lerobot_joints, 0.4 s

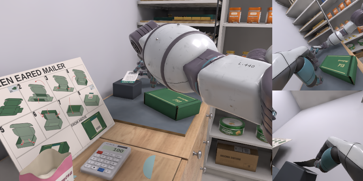R joints 64 18 -10 34 136 -59 -107, 981 -248 130, 63 69 -35, 32 18 93, 0, tips 22 49 152, 25 65 154, 8 56 79. L joints 75 41 -58 91 97 -49 -38, 768 53 189, 12 -32 -94, -32 88 -35, 38, tips 21 -28 154, 30 -87 155, 6 -88 155. Torso joints 512. Base. Camera 466 859 422, 40 -86 -31, -90 -43 1
{"right_j1.pos": 64.4, "right_j2.pos": 17.8, "right_j3.pos": -9.6, "right_j4.pos": 33.8, "right_j5.pos": 135.9, "right_j6.pos": -59.0, "right_j7.pos": -106.6, "right_grip.pos": 0, "right_thumb_x.pos": 21.7, "right_thumb_y.pos": 49.4, "right_thumb_z.pos": 152.2, "right_index_x.pos": 25.4, "right_index_y.pos": 64.9, "right_index_z.pos": 154.5, "right_middle_x.pos": 8.4, "right_middle_y.pos": 55.9, "right_middle_z.pos": 78.8, "left_j1.pos": 74.8, "left_j2.pos": 40.8, "left_j3.pos": -57.7, "left_j4.pos": 91.4, "left_j5.pos": 96.9, "left_j6.pos": -49.3, "left_j7.pos": -38.5, "left_grip.pos": 32, "left_thumb_x.pos": 21.4, "left_thumb_y.pos": -28.4, "left_thumb_z.pos": 153.6, "left_index_x.pos": 29.7, "left_index_y.pos": -86.8, "left_index_z.pos": 154.6, "left_middle_x.pos": 5.6, "left_middle_y.pos": -87.6, "left_middle_z.pos": 154.5, "t1.pos": 511.8, "forward.pos": 0.0, "left.pos": 0.0, "turn_left.pos": 0.0}

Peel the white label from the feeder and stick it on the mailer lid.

{"right_j1.pos": 64.8, "right_j2.pos": 19.7, "right_j3.pos": -14.8, "right_j4.pos": 33.6, "right_j5.pos": 134.6, "right_j6.pos": -56.9, "right_j7.pos": -109.2, "right_grip.pos": 0, "right_thumb_x.pos": 23.5, "right_thumb_y.pos": 56.9, "right_thumb_z.pos": 149.7, "right_index_x.pos": 26.8, "right_index_y.pos": 57.1, "right_index_z.pos": 151.8, "right_middle_x.pos": 8.5, "right_middle_y.pos": 56.0, "right_middle_z.pos": 78.8, "left_j1.pos": 74.7, "left_j2.pos": 40.7, "left_j3.pos": -57.7, "left_j4.pos": 91.3, "left_j5.pos": 97.0, "left_j6.pos": -49.3, "left_j7.pos": -38.6, "left_grip.pos": 32, "left_thumb_x.pos": 21.4, "left_thumb_y.pos": -28.6, "left_thumb_z.pos": 153.6, "left_index_x.pos": 29.7, "left_index_y.pos": -86.6, "left_index_z.pos": 155.2, "left_middle_x.pos": 5.7, "left_middle_y.pos": -87.6, "left_middle_z.pos": 154.5, "t1.pos": 512.3, "forward.pos": 0.0, "left.pos": -0.1, "turn_left.pos": 0.0}
